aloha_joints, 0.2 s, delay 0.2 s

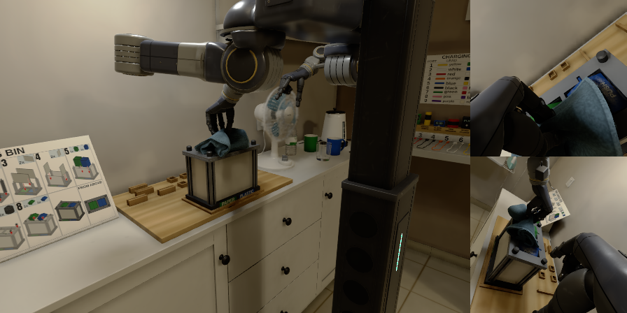R joints 96 75 -67 105 130 -88 -57, 342 -287 354, 10 29 -95, 29 90 31, 63, tips 15 -7 125, 15 100 125, 6 44 74, -10 40 66, -21 39 60. L joints 18 96 -94 121 57 -92 104, 389 18 260, 0 0 -100, -100 0 0, 7, tips 15 -30 125, 21 -52 126, 4 -52 126, -13 -48 122, -28 -49 110. Torso joints 668. Base. Camera -317 658 449, 69 -67 -27, -70 -71 -2
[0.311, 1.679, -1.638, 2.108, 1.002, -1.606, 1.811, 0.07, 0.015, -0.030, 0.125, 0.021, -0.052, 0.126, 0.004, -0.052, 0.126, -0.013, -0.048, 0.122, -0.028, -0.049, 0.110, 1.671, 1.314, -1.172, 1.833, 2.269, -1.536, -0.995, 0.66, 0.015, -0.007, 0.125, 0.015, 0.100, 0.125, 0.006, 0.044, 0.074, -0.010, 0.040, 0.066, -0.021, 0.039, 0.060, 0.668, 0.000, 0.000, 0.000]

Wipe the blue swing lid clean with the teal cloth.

[0.072, 1.657, -1.669, 1.938, 0.999, -1.637, 1.874, 0.00, 0.021, -0.077, 0.101, 0.018, -0.024, 0.112, 0.005, -0.038, 0.119, -0.012, -0.047, 0.122, -0.028, -0.050, 0.110, 1.671, 1.314, -1.172, 1.837, 2.269, -1.533, -0.992, 0.66, 0.015, -0.007, 0.125, 0.015, 0.100, 0.126, 0.006, 0.044, 0.074, -0.010, 0.040, 0.066, -0.021, 0.039, 0.059, 0.669, 0.000, 0.000, 0.000]
